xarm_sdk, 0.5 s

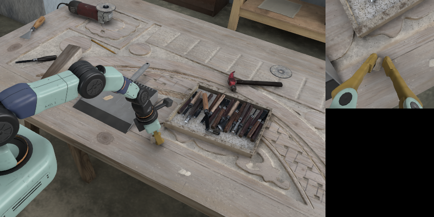R 479 -160 666, 27 -21 -94, -62 -78 0, 16. Camera -173 -496 1488, 65 33 -68, 50 -86 7
arm.set_servo_cartesian([479.4, -159.6, 666.4, -179.9, -20.2, -38.6])
arm.set_gripper_position(133)

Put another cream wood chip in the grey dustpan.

arm.set_servo_cartesian([478.9, -160.5, 665.2, -180.0, -20.1, -38.6])
arm.set_gripper_position(0)
